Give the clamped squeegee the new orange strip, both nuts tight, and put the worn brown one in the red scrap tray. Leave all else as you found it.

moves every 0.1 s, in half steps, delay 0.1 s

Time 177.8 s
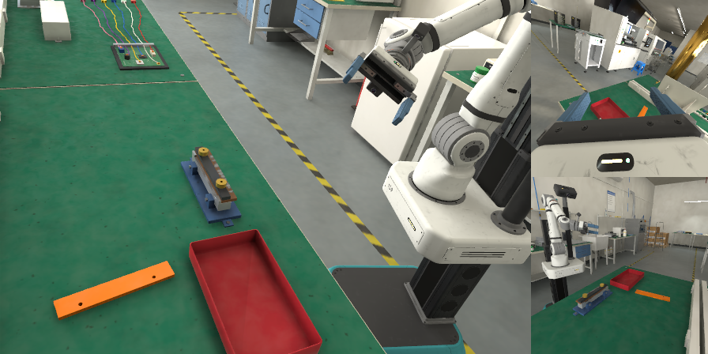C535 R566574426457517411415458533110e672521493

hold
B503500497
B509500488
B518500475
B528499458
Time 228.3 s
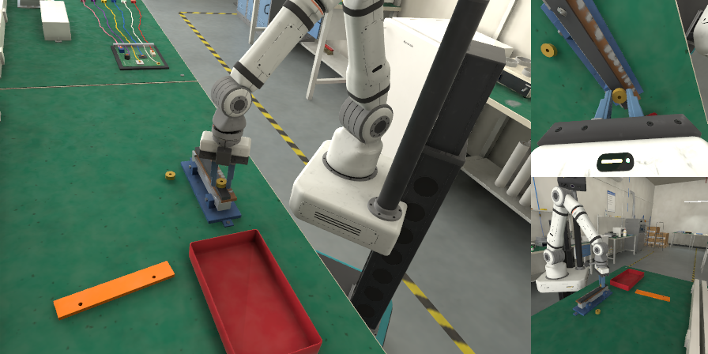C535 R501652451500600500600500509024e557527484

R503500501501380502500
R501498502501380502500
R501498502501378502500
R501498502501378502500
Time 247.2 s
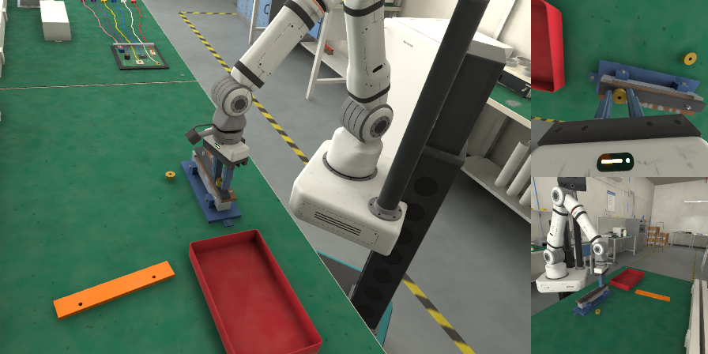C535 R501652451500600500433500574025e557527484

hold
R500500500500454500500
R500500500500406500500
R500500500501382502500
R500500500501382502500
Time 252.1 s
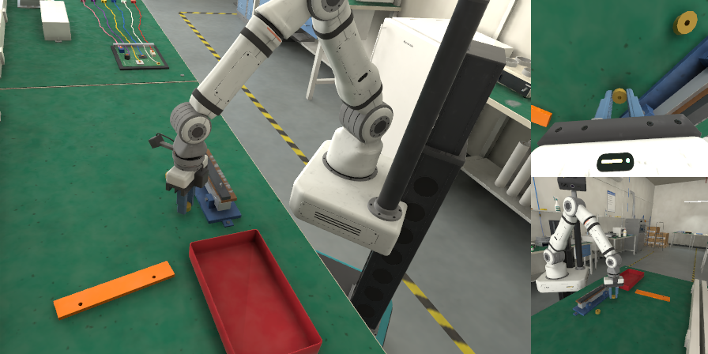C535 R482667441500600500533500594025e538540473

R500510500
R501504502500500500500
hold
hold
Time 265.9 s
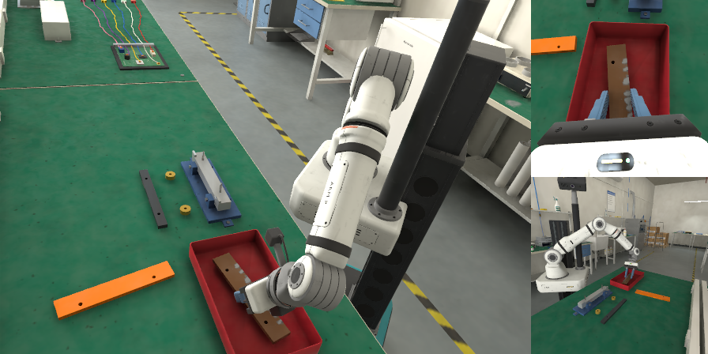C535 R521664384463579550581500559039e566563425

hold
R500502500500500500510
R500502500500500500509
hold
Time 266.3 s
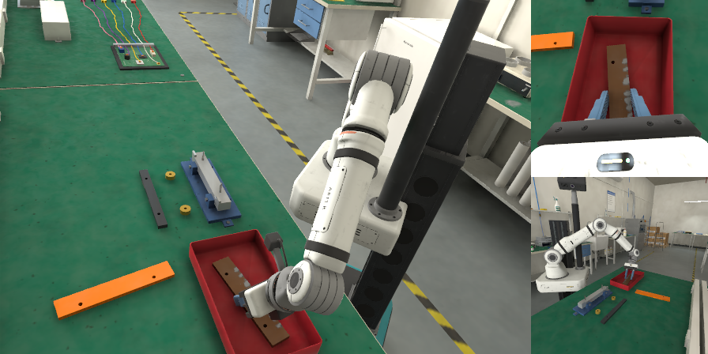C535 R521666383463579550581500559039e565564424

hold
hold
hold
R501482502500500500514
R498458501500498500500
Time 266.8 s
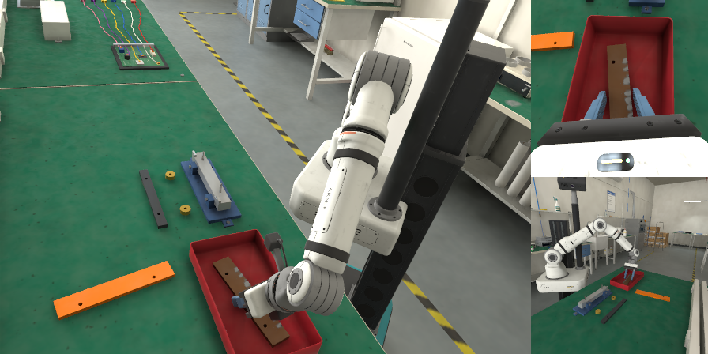C535 R521666383463579550581500559048e565564424

R493422499500490500500
R478402498500480500500
R443412499500460500500
R407440501500444500500
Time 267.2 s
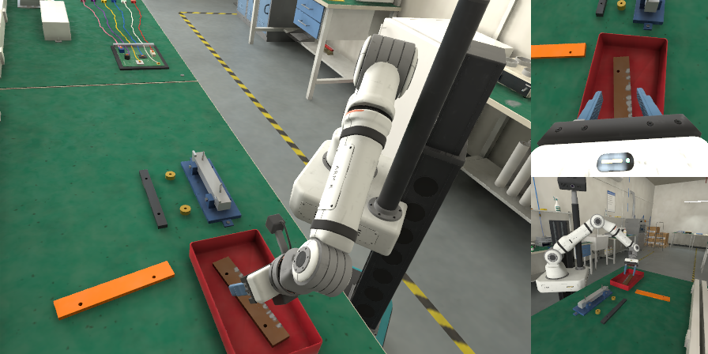C535 R520653383460579547576500564062e567556429

R390470499500436500500
R391486496501434502500
R397496495499432503500
R401500495498430501500
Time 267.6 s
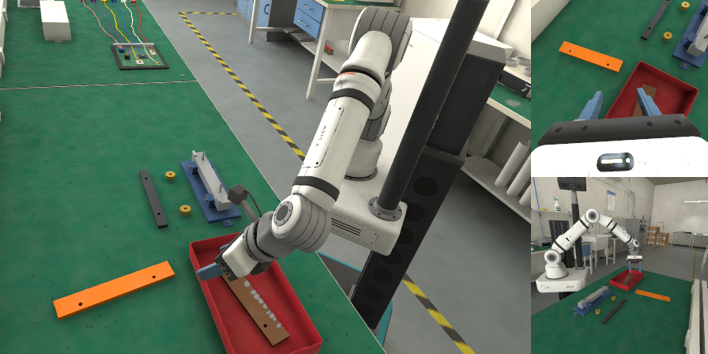C535 R500645383445579527544500590062e563548438

R404498495498432501500
R403498494500432500500
R401502495500432500500
R401506495498432501500
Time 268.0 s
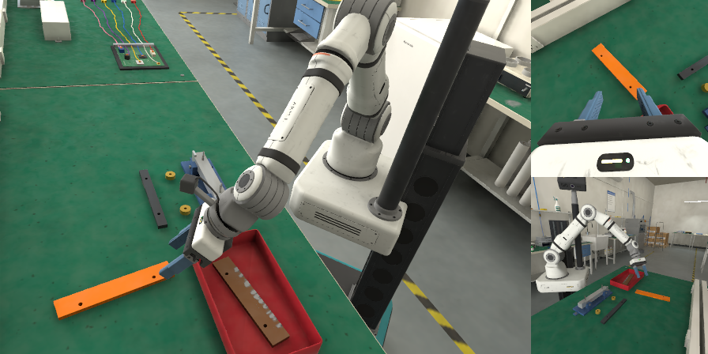C535 R480645382438579499498500600062e556545446

R409518495498438501500
R417534495498446501500
R437544498498458501500
R462544498498470501500
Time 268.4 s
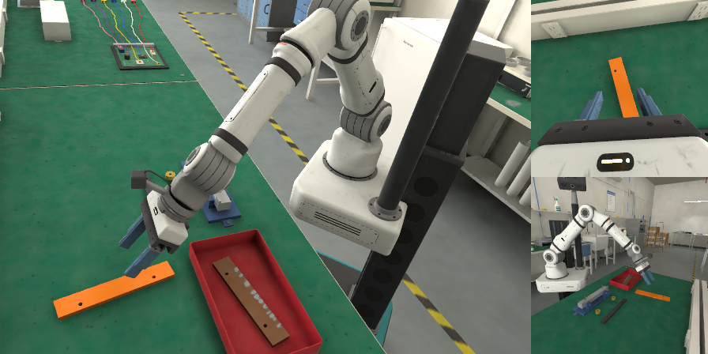C535 R462648381445579473456500590062e544547452

R486532499499482503500
hold
R498504501
hold
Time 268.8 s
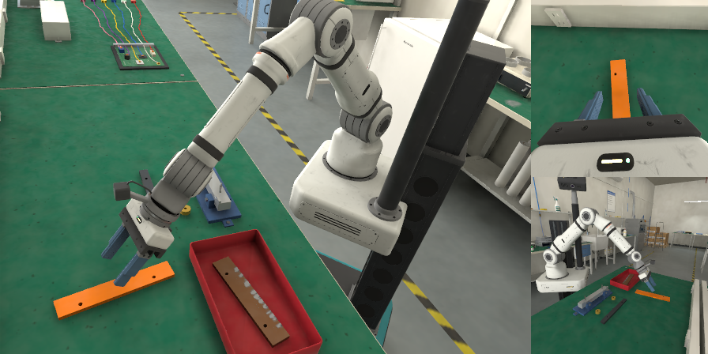C535 R457655381449579465443499582062e539551452

hold
hold
R502502499499500498490
R503508501
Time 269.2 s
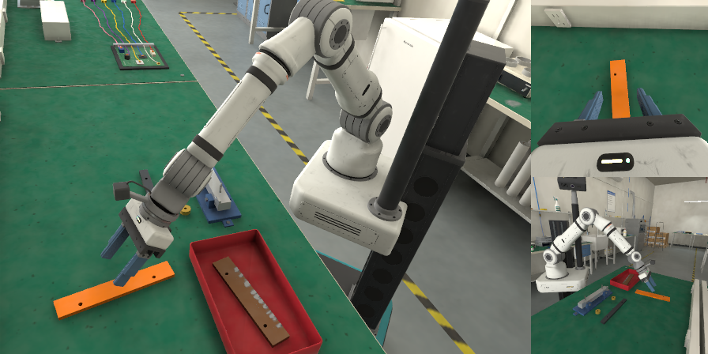C535 R457655381449578465443499582062e538551452

R503518501
R504532503
R503544501
R501542502
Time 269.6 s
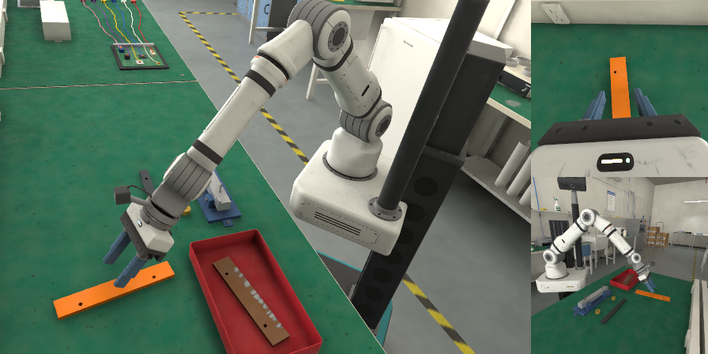C535 R457659381449579465443500582052e538553451

R500534500
R500522500
R500514500
hold
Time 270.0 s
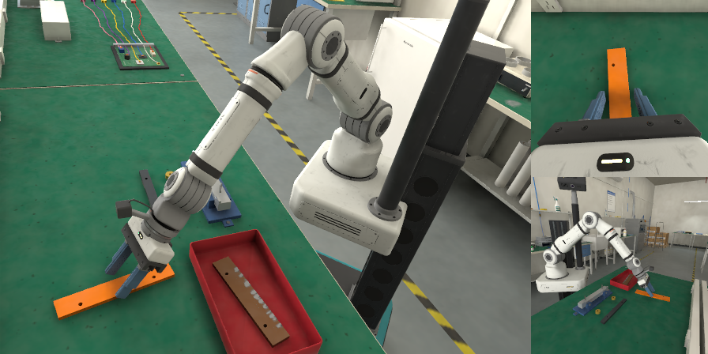C535 R457666381449579465443500582052e535556449

hold
hold
R500500500500500500460
R500500500500500500460
R500500500500500500460
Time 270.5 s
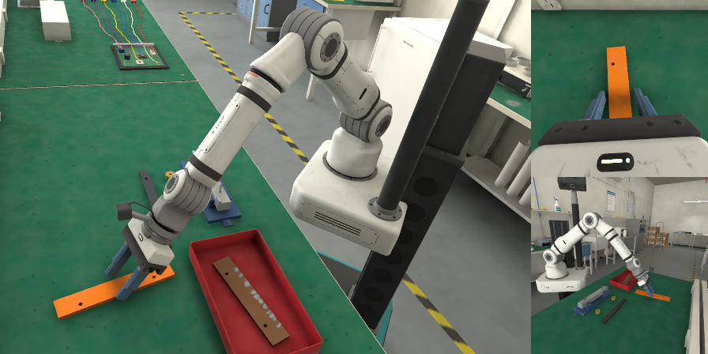C535 R457667381449579465443500582051e535557448

R500500500500500500460
R500500500500500500460
hold
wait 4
R500482500500502500500
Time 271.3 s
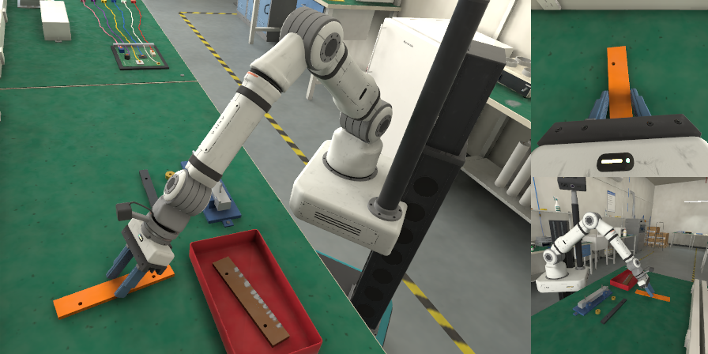C535 R457667381449579465443500582039e535557448

R499460503500506500500
R501426511500520500500
R506406524500534500500
R520406553500546500500
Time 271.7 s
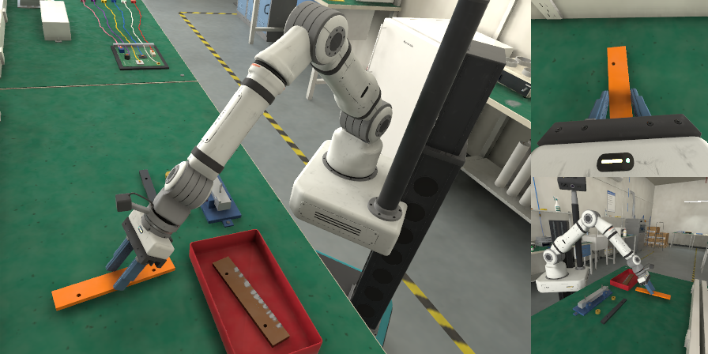C535 R457660382447579468448500586039e538553450

R532424583500556500500
R540454606502562499500
R544480615502564499500
R545496617502564499500
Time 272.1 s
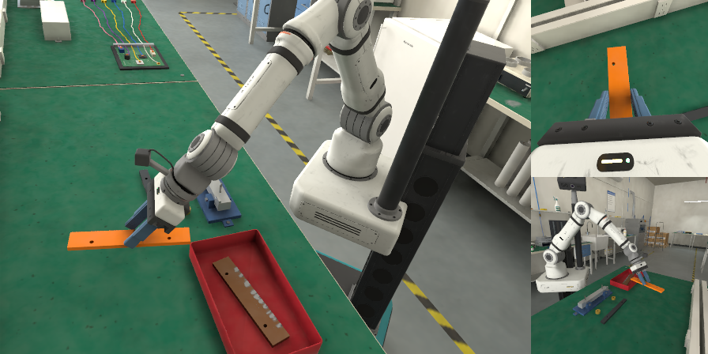C535 R462644396439579489482501598039e548541457

R545500617500564500500
R546502614502566499500
R548502613502566499500
R551502614502566499500
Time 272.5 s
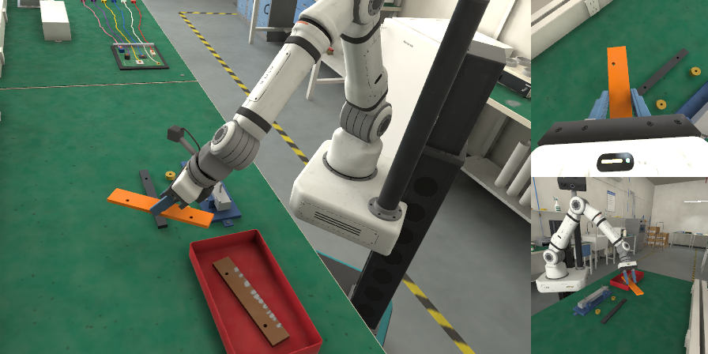C535 R472643420440579516526501596039e553536462

R552502615500566500500
R553500619500564500500
R553500619502562499500
R552500613502556499500
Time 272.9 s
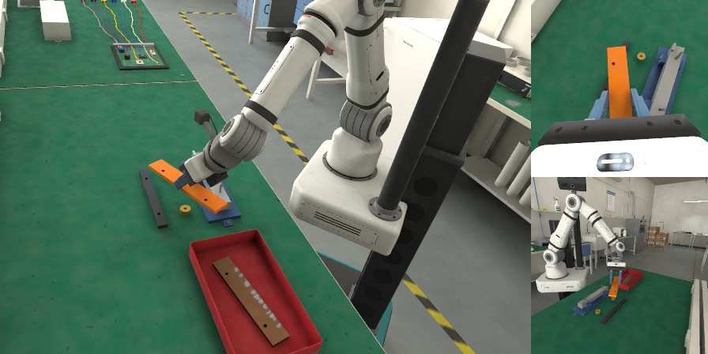C535 R482643443453579540566501575039e556533467

R548502601501548497500
R541502587502536499500
R532502571502528499500
R522510545500516500500
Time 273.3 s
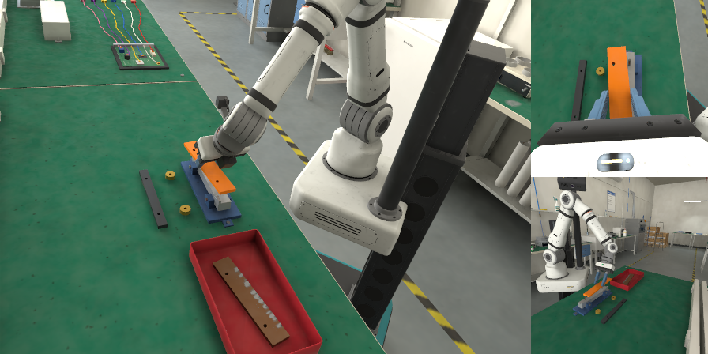C535 R492644463469579553587500550039e557530474

R512516523500508500500
R505514509
hold
hold
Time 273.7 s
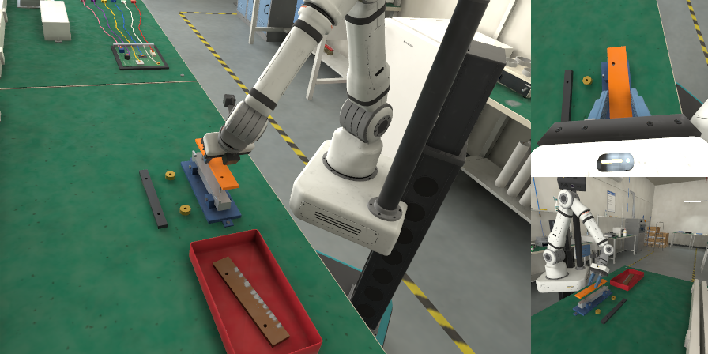C535 R495646469474579556590500543039e557529475

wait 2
R500502500
R500506500
R500508500
R500508500
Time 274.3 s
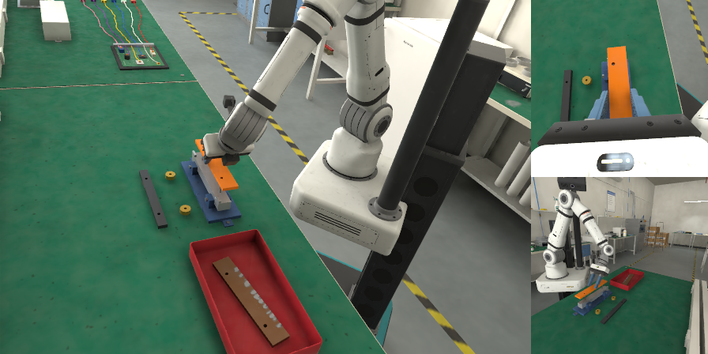C535 R495647470473579556590500543039e556530475

R500508500
R500508500
R500510500
R500510500
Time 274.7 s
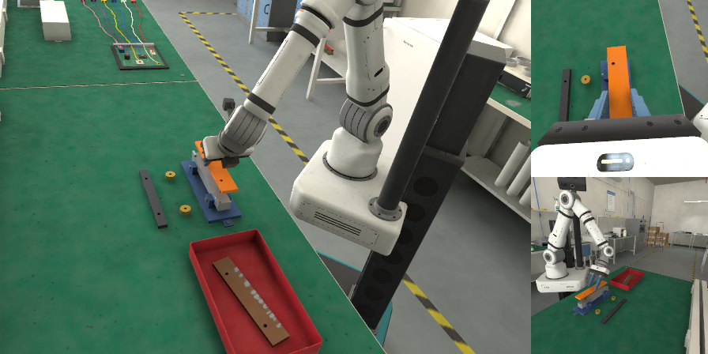C535 R495648469473579556590500543039e555530474

R500506500
hold
R501500502
hold
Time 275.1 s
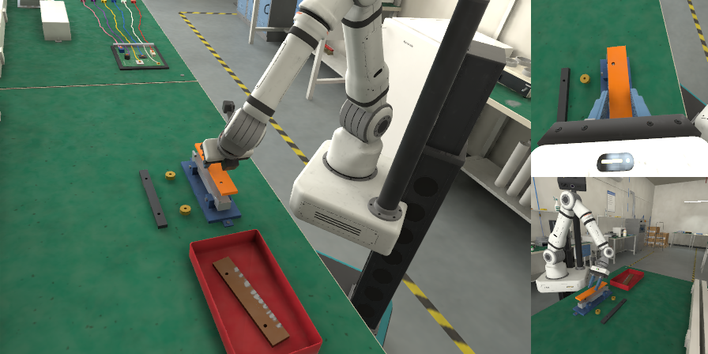C535 R495650469473579556590500543039e555531473

hold
R500506500
R500514500
R500520500
R500522500
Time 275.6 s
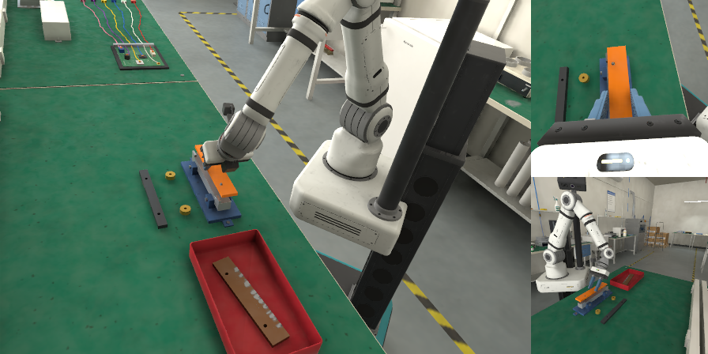C535 R495652469474579556590500543039e554531473

R500520500
R500516500
R500508500
hold
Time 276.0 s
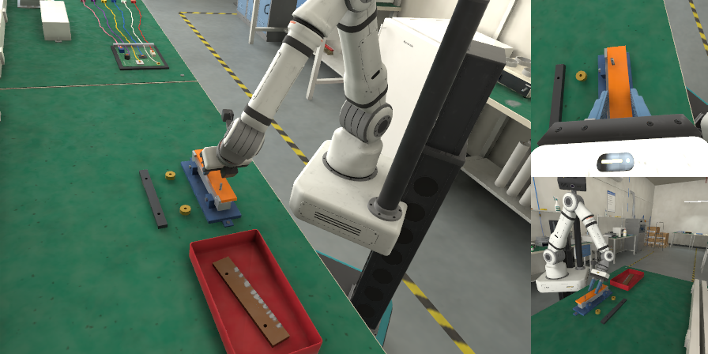C535 R495655469473579556590500543039e551533471

hold
R500504500500500500510
hold
hold
hold
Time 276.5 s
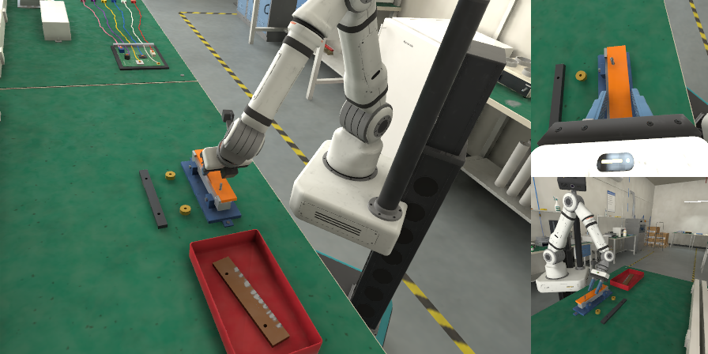C535 R495655469473579556590500543048e551533470

R501500502
hold
R500492500500500500495
R500478500
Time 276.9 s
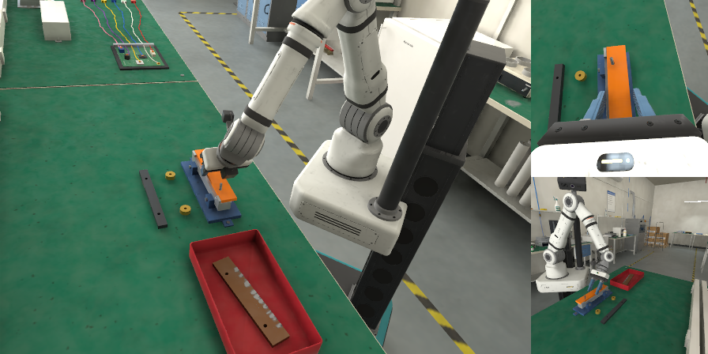C535 R495656470473579556590500543049e551533470

R495458498
R487436493
R466436484
R436452471
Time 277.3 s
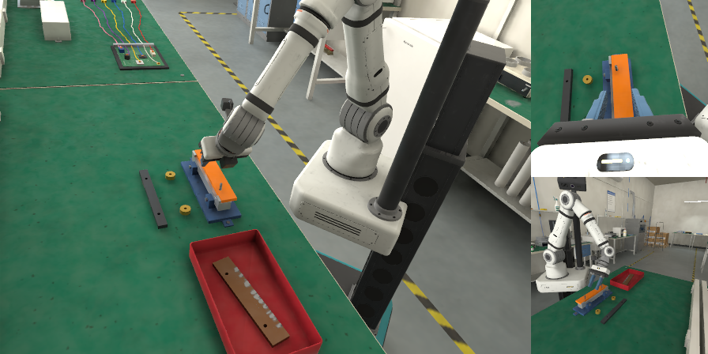C535 R493646469473579556590500543044e555530474

R412476459
R403492455
R403504455
R404516457
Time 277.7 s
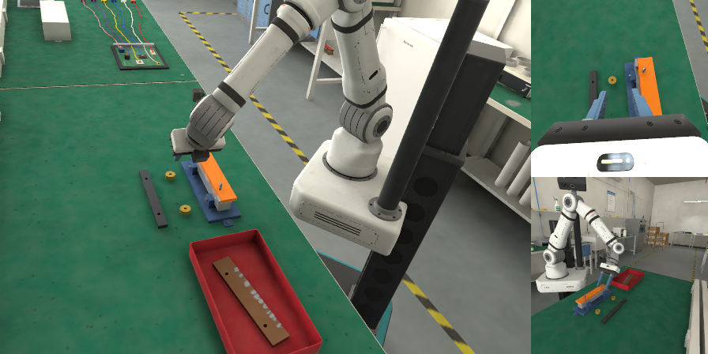C535 R476641461474579556591500542044e549534471

R414534460
R435554469
R460560481
R479550491
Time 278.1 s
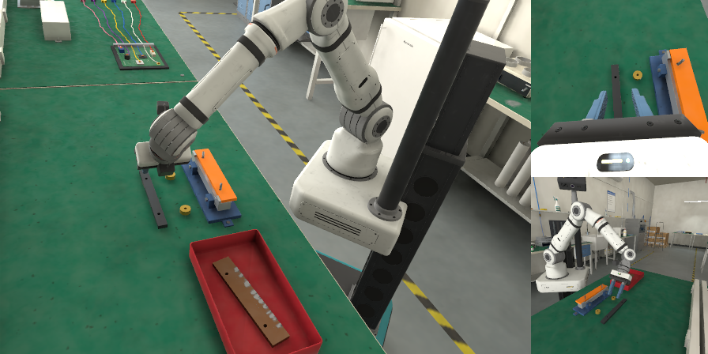C535 R460649453474579556591500542044e536545464

R494530497
hold
R502504499
R500500500
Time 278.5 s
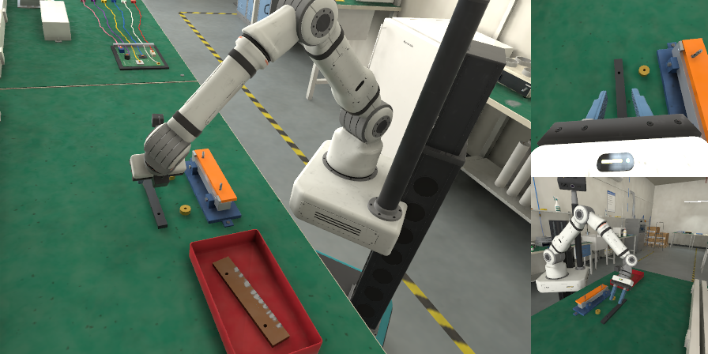C535 R459655453474579556591500543044e532550461

hold
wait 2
R500508500500500500490
R502520499
R503534501
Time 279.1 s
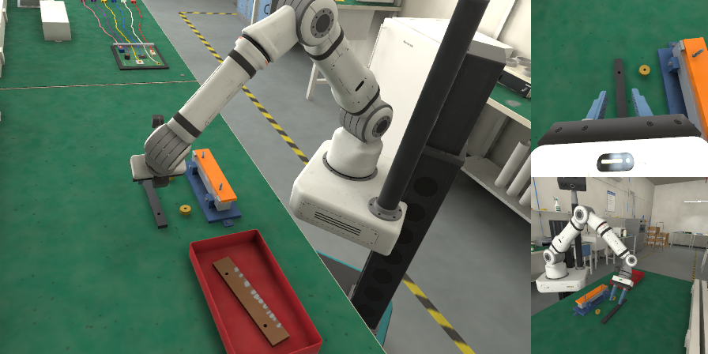C535 R459656453474579556590500543041e532550461

R502542499
R500542500
R500536500
R500524500
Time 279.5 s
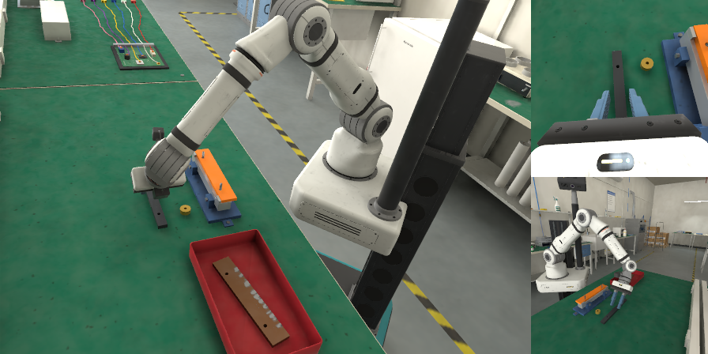C535 R459664453474579556590500543034e530554459

R500514500
R500506500
hold
hold
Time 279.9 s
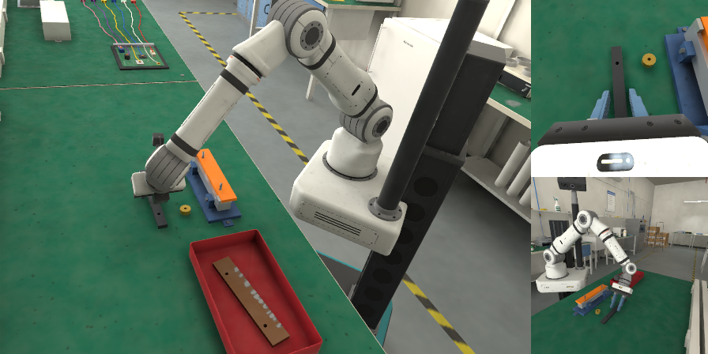C535 R459667453473579556590500543034e528555458

R500500500500500500466
hold
hold
hold
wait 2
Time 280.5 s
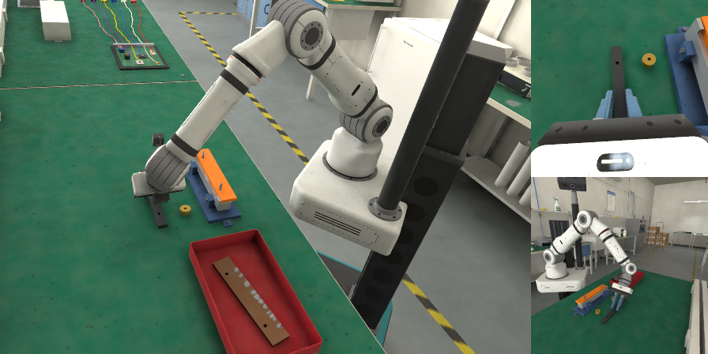C535 R459667453473579556590500543022e528556458

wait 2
R500484500
R500466500
R504438503
R512420505
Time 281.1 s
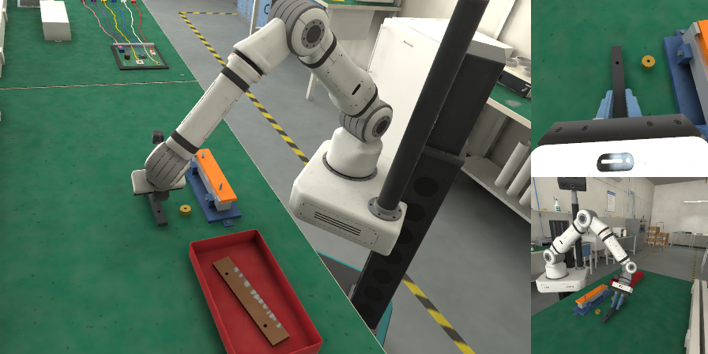C535 R459664453473579556590500543021e529554459

R534412516
R556418527
R577442538
R591468542
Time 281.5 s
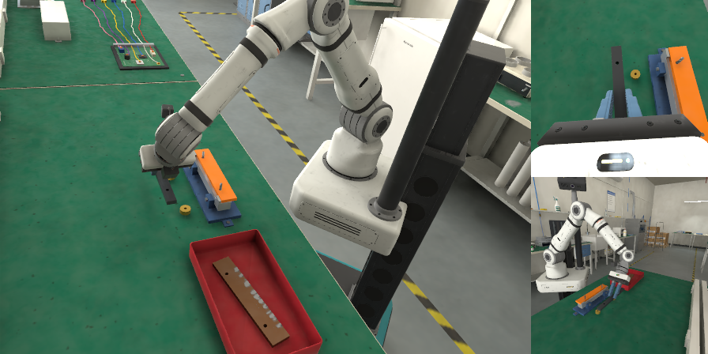C535 R465648456473579555590501543021e539543465

R595490544
R592498543
R580500538
R566502530
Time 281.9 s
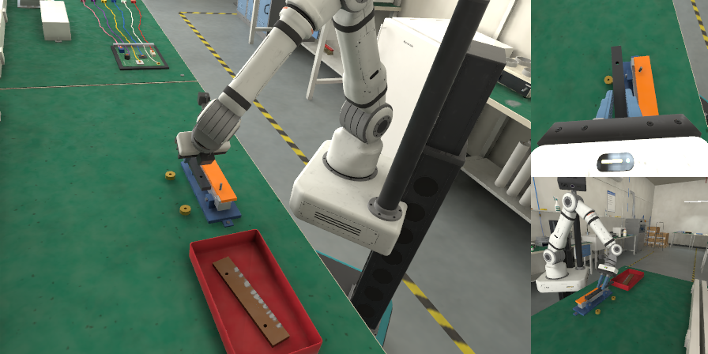C535 R483644464473579556590501543021e551533472

R542510518
R521518509
R506514503
hold
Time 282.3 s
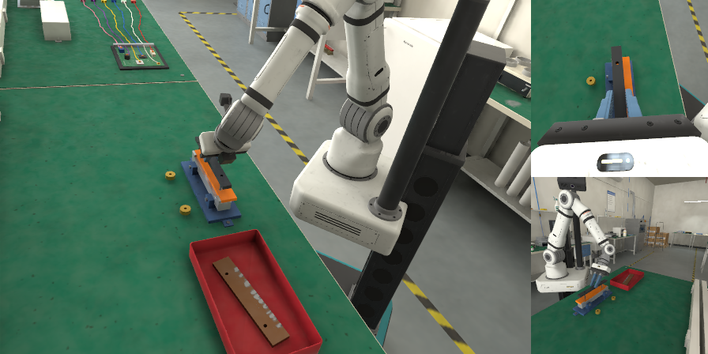C535 R493646469473579556590500543021e556530475

hold
hold
hold
R498502501
R497506499
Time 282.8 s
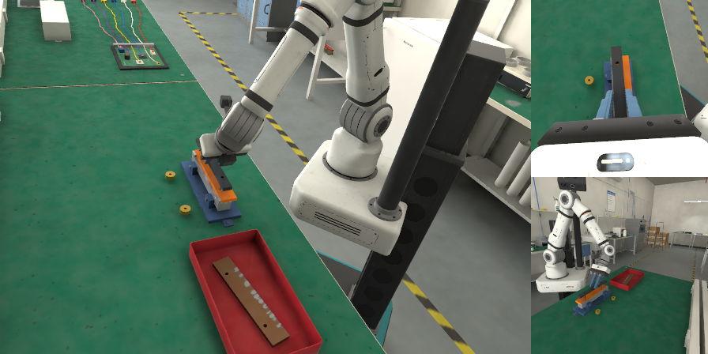C535 R493646469473579556590500543021e556530474

R499508498
R500508500
R501508502
R500508500
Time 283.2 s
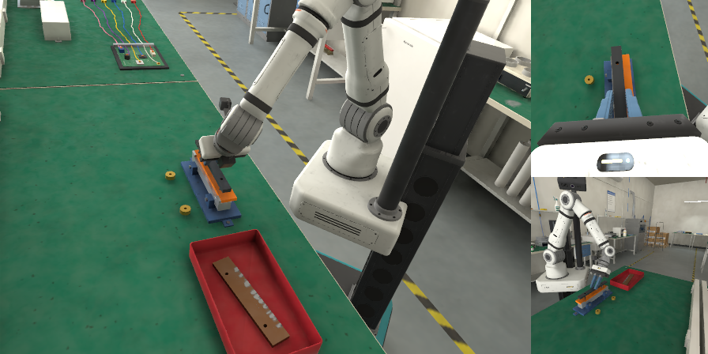C535 R493648469473579556590500543021e554531474

R502508499
R500510500
hold
hold
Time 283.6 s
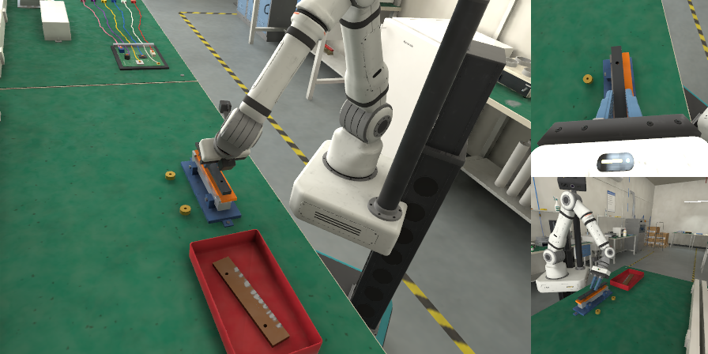C535 R493650469473579556590500543021e553531473

hold
R500504500
R500508500
R500514500
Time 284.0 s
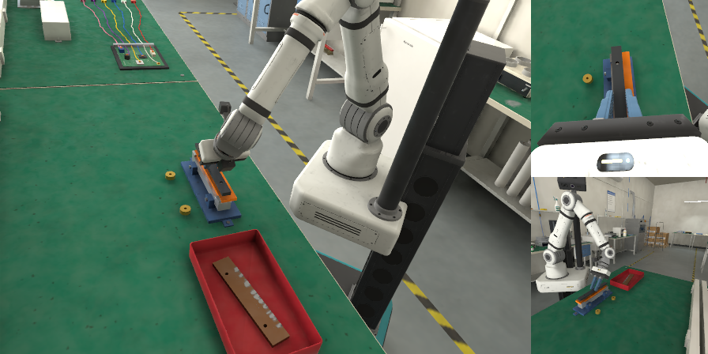C535 R493650469473579556590500543021e553532472

R500516500
R502514499
R502508499
hold
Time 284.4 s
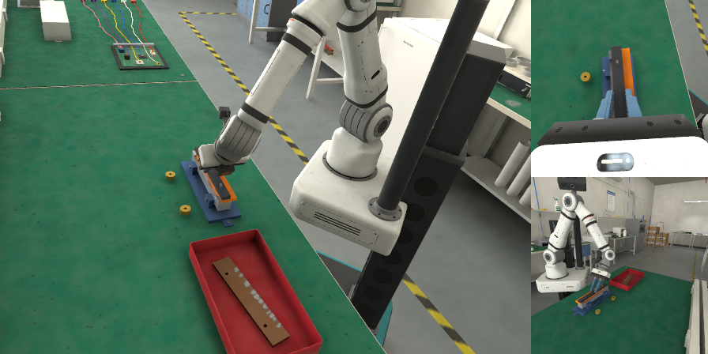C535 R493653469473578556590500543021e551533471

R500504500
hold
hold
R501504502499500498510
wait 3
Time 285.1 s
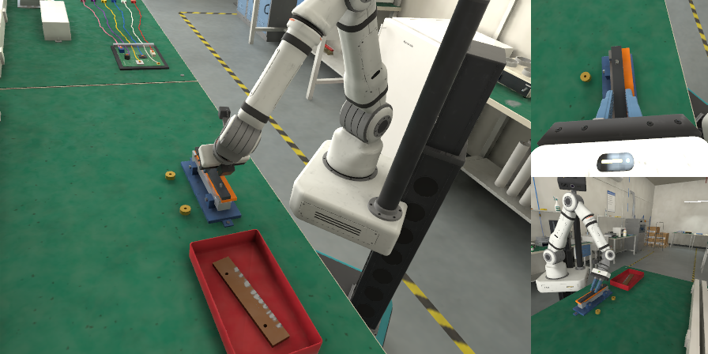C535 R493653469474579556590500543021e551533471

hold
hold
R499490498
R499476498
R486464503493508499511
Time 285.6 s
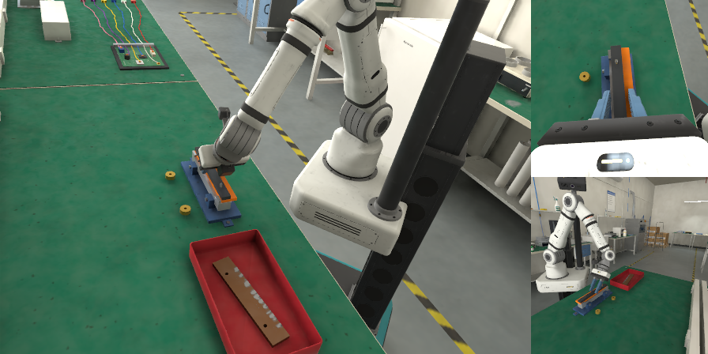C535 R493653469474579556590500543031e551533471

R461464512480520493500
R439476517466532489500
R427490517459538488500
R428502514454540491500
